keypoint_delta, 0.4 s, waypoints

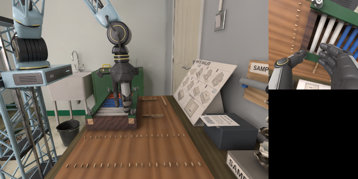R -50 217 555, 0 100 0, -22 0 98, 39, tips 0 -34 177, 30 29 178, 0 29 178, -30 29 179. Camera 322, -1 27 96, 100 5 0

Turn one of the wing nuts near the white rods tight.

R535500516501501505499501495t500504499i500499500m500500500r500500500
